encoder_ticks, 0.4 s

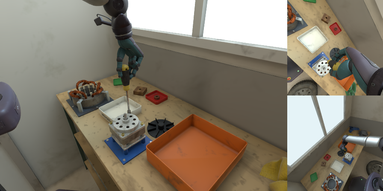R joints 28 28 11 91 -3 51 -34, 510 -157 1116, -43 -17 -89, 86 22 -46, 32, tips 16 23 124, 24 69 125, 6 71 126, -10 42 56, -22 42 51. Torso joints 799. Base. Camera 221 -652 1360, 51 69 -51, 78 -62 -5
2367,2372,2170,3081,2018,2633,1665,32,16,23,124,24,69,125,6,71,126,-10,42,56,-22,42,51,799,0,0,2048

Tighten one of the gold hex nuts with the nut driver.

2196,2370,1946,3083,2004,2673,2398,17,17,40,120,23,61,123,6,59,122,-10,42,57,-22,42,51,799,0,0,2048
